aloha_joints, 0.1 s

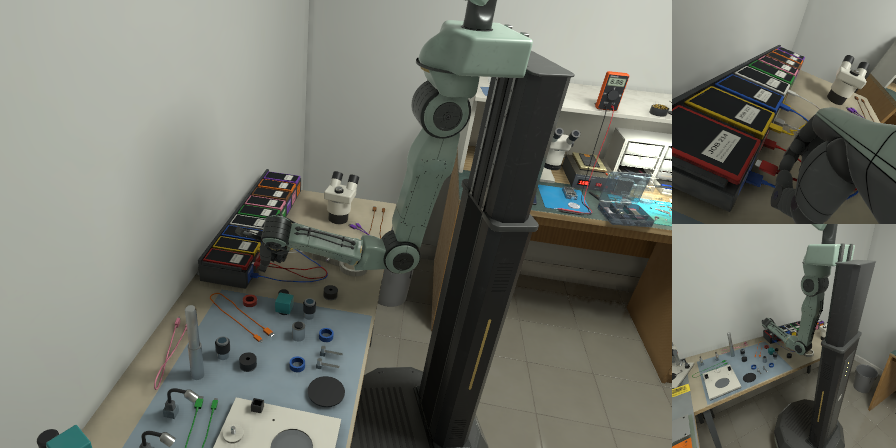R joints -1 1 107 -41 -104 104, 495 -139 824, 25 -9 -96, -33 -94 0, 0, tips 22 45 129, 25 63 131, 8 53 80, -13 51 70. Torso joints 665. Base. Camera 456 1127 1745, -11 -85 -52, -99 9 6
[-0.011, 0.015, 1.860, -0.718, -1.809, 1.808, 0.00, 0.022, 0.045, 0.129, 0.025, 0.063, 0.131, 0.008, 0.053, 0.080, -0.013, 0.051, 0.070, 0.665, 0.000, 0.000, 0.000]

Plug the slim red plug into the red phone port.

[-0.006, 0.033, 1.843, -0.720, -1.814, 1.797, 0.00, 0.023, 0.050, 0.127, 0.026, 0.058, 0.129, 0.008, 0.054, 0.077, -0.013, 0.051, 0.068, 0.665, 0.000, 0.000, 0.000]
